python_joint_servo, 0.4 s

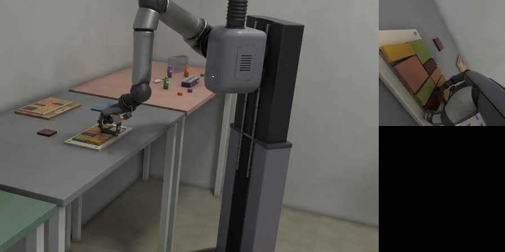R joints 124 -10 17 117 81 52 -25, 428 -136 27, -4 -21 -98, 71 -69 12, 28, tips 12 12 104, 12 67 105, 5 38 53, -8 36 47. Torso joints 770. Base. Camera 969 1488 605, -44 -84 -30, -89 44 9
arm.servo_j([2.165, -0.178, 0.305, 2.050, 1.409, 0.915, -0.441])
arm.gripper.move(0.028)
arm.move_thumb(0.012, 0.012, 0.104)
arm.move_index(0.012, 0.067, 0.105)
arm.move_middle(0.005, 0.038, 0.053)
arm.move_ring(-0.008, 0.036, 0.047)
torso.move(0.770)
base.move(0.000, 0.000, 0.000)

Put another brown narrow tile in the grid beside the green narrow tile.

arm.servo_j([2.163, -0.181, 0.309, 2.047, 1.413, 0.916, -0.441])
arm.gripper.move(0.025)
arm.move_thumb(0.012, 0.011, 0.104)
arm.move_index(0.012, 0.066, 0.105)
